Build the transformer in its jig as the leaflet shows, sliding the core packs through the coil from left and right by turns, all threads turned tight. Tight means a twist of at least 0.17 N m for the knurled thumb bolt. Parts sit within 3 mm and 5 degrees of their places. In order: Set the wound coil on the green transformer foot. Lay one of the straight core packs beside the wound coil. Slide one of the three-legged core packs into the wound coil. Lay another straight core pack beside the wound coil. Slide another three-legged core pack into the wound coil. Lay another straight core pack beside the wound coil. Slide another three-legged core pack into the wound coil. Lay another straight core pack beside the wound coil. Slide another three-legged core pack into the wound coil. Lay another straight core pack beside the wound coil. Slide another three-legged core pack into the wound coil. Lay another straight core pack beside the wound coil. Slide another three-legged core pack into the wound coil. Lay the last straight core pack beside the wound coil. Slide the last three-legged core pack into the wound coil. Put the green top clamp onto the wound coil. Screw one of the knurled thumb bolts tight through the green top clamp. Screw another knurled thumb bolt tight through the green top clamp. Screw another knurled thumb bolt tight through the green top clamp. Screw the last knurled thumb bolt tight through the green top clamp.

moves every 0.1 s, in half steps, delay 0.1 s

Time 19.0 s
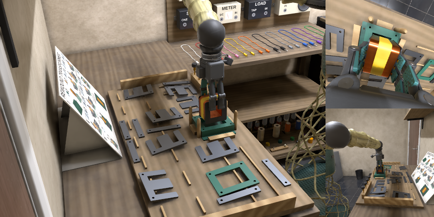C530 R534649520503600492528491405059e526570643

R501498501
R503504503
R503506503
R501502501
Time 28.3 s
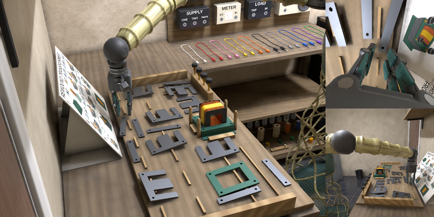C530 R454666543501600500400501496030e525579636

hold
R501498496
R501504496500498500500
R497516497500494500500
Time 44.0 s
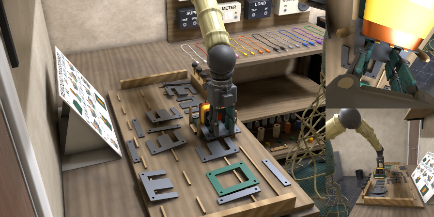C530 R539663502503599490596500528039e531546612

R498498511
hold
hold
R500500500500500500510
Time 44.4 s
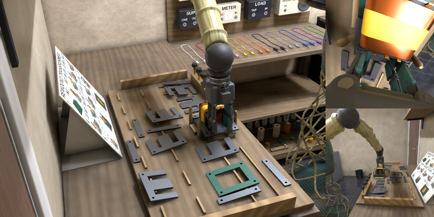C530 R539663505503599490596500528039e531546615

R500500500500500500507
hold
hold
hold
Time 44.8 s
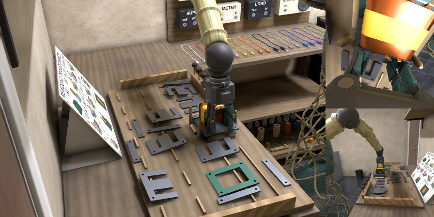C530 R539663505503599490596500528047e531546615

R501492499
R503484494
R508482477506500503500
R514490458510500504500
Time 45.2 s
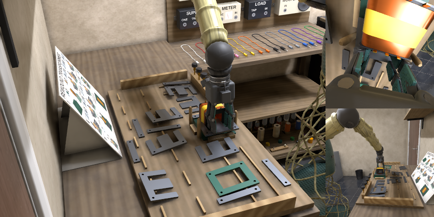C530 R539661504503599490596500528046e531545615

R518500446513500504500
R514510450513500504500
R507520471509500502500e512498440
R502528491e507498469
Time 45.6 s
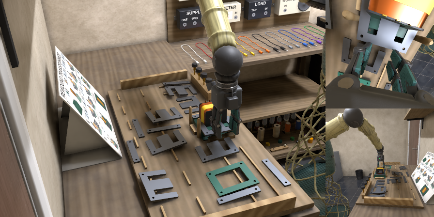C530 R542661494501600499596500528047e534544599

R500520506
R498506511
R492498523
R491500533
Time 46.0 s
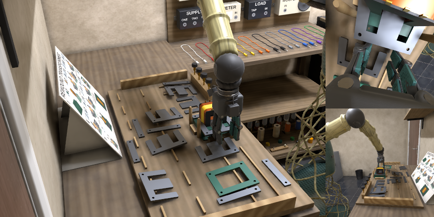C530 R542665494500600500596500528047e535544596

R493500531
R494500524
R495500517
R495500514
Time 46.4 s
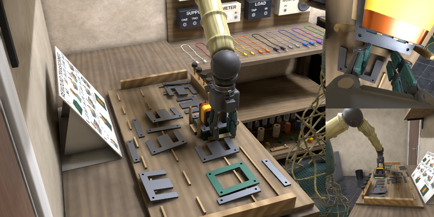C530 R540665500500600500596500528047e534543602

hold
hold
R501482496
R502460489
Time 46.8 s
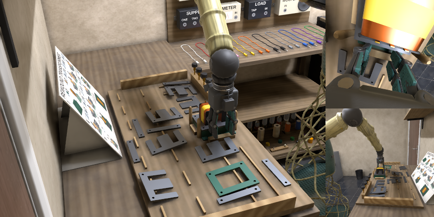C530 R539665502500600500596500528047e534542603

R498426490
R487408496500500500460
R458414505500500500460
R428440510500500500460
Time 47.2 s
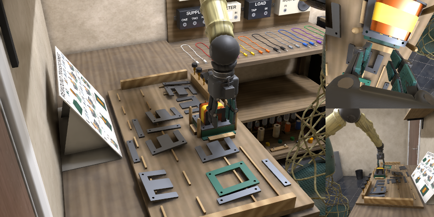C530 R538651501500600500596500528046e536536606

R407480515501500499467
R399516518e482538519
R395534520e479546514
R395536520e482544508
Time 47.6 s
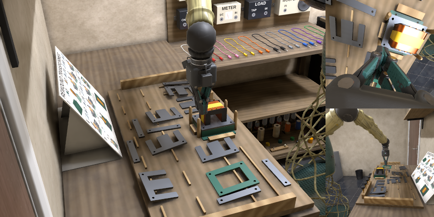C530 R517646504501600500596499528000e533541613

R396536518e485542502
R397538517500500503500e484546499
R396538518
R399538518
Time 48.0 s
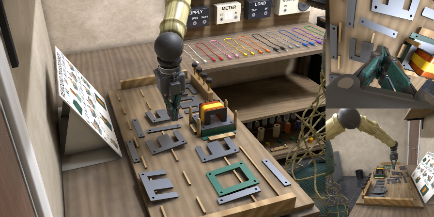C530 R497653508501600501596499528000e530548613

R406536516
R417530513
R440522509
R463514504
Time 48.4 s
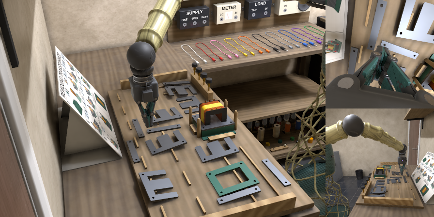C530 R476660512501600501596499528000e528558610

R485506502
hold
hold
hold
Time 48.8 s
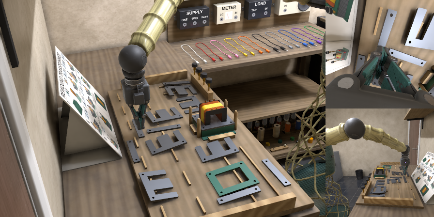C530 R471662513501600500596499528000e528561609

R495502514
R490506534
R487508553
R484510561
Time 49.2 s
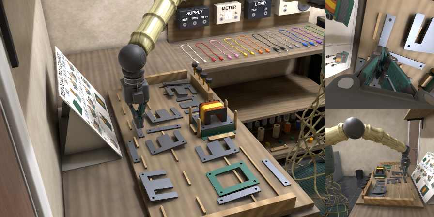C530 R470663516500600501596500528000e527561612

R480510563
R483512560
R489518541
R495524523
